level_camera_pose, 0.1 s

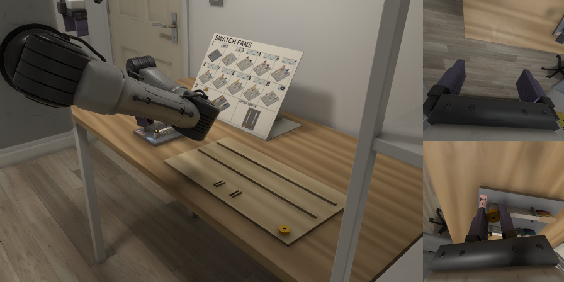R -213 487 1144, 0 100 0, 50 0 87, 24. L -461 234 1339, 0 100 0, 63 0 -78, 94. Base. Camera 538, 0 44 90, 100 0 0
R447622536500600500550500587024 L385558585500600500563500422094 B500500500

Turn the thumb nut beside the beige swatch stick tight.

R447622536500600500550500587039
